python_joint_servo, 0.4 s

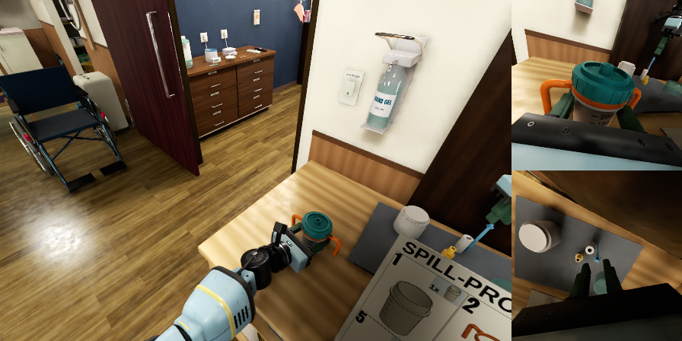R joints 102 75 -94 60 -85 80 -2, 444 -670 160, 2 1 -100, -23 -97 -2, 24. L joints 52 -13 -53 47 -52 17 -110, 534 -239 62, 45 -88 -11, -89 -46 1, 65. Torso joints 471. Base. Camera 155 -12 621, 77 -11 -63, -14 -99 0
right.servo_j([1.775, 1.304, -1.635, 1.045, -1.492, 1.398, -0.036])
right.gripper.move(0.024)
left.servo_j([0.901, -0.225, -0.919, 0.817, -0.905, 0.289, -1.928])
left.gripper.move(0.065)
torso.move(0.471)
base.move(0.000, 0.000, 0.000)

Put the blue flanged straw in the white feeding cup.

right.servo_j([1.724, 1.278, -1.640, 1.003, -1.470, 1.348, -0.058])
right.gripper.move(0.018)
left.servo_j([0.901, -0.224, -0.920, 0.818, -0.905, 0.288, -1.927])
left.gripper.move(0.055)
